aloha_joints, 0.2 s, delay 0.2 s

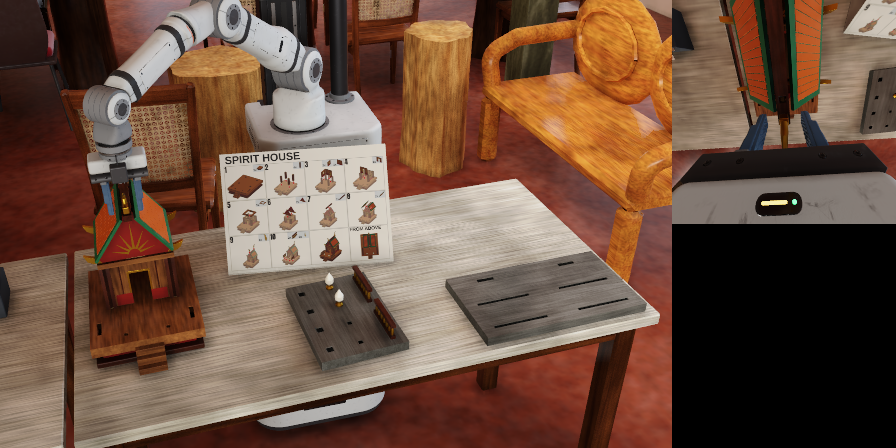R joints 42 50 58 -1 72 135, 567 -470 325, -2 -1 -100, -5 100 -1, 48. Torso joints 608. Base. Camera 1997 -365 1105, -83 20 -52, 24 97 -2
[0.741, 0.869, 1.018, -0.021, 1.265, 2.359, 0.43, 0.608, 0.000, 0.000, 0.000]

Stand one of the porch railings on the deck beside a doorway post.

[0.741, 0.846, 0.961, -0.020, 1.346, 2.358, 0.43, 0.608, 0.000, 0.000, -0.001]
